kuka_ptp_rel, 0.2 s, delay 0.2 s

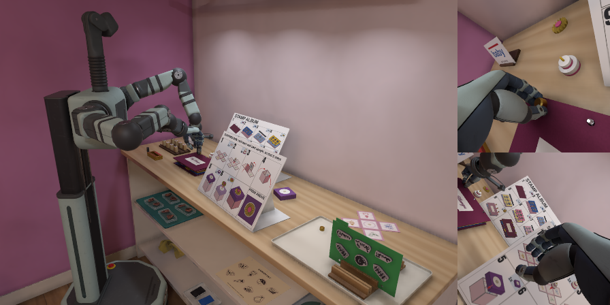R joints 93 54 94 134 42 21 -68, 439 -43 238, 22 26 -94, 61 72 34, 25, tips 13 21 104, 18 58 105, 3 58 105, -10 58 102. L joints 115 19 14 105 57 0 73, 432 385 49, 0 0 -100, 3 -100 0, 9, tips 12 -33 105, 17 -56 107, 3 -52 106, -8 -34 56. Torso joints 776. Base. Camera 547 -1398 690, 3 94 -34, 100 -3 0

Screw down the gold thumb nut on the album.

R: PTP_REL {A1 -0.04, A2 0.05, A3 0.00, A4 -0.06, A5 -0.06, A6 -0.07, A7 -0.10}
R: GRIP(25.2)
L: PTP_REL {A1 2.71, A2 3.29, A3 -5.21, A4 4.37, A5 -10.26, A6 11.54, A7 -18.71}
L: GRIP(0.0)
SET_base({forward -0.2, left 0.2, turn_left 0.02})
